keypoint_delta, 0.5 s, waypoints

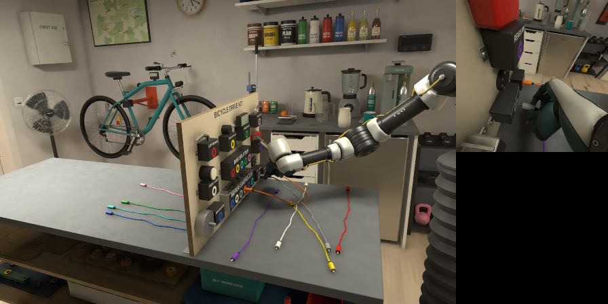R 137 503 1267, -40 88 27, 56 0 83, 1, tips 17 35 106, 18 57 108, 6 45 62, -10 43 56, -22 42 51. Base. Camera 560, -2 29 96, 100 5 0

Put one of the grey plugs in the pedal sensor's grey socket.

R495500505500501498493501491t501505498i501495497m500499501r500500500l500500500 B500500500
